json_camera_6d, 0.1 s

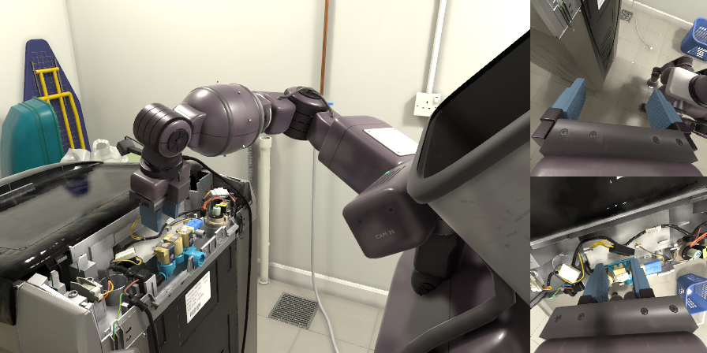R -188 70 740, -16 82 55, 48 -42 77, 36. L -95 267 364, 8 30 95, 98 12 -12, 94. Camera 448, 1 -93 -37
{"right": {"position": [-0.188, 0.070, 0.740], "rotation": [-0.861, -0.392, 0.323, 0.481, -0.424, 0.768], "gripper": 0.036}, "left": {"position": [-0.095, 0.267, 0.364], "rotation": [0.155, -0.946, 0.286, 0.985, 0.125, -0.123], "gripper": 0.094}}

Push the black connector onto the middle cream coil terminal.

{"right": {"position": [-0.190, 0.070, 0.741], "rotation": [-0.892, -0.415, 0.179, 0.394, -0.520, 0.758], "gripper": 0.036}, "left": {"position": [-0.095, 0.267, 0.364], "rotation": [0.155, -0.946, 0.286, 0.985, 0.125, -0.123], "gripper": 0.094}}
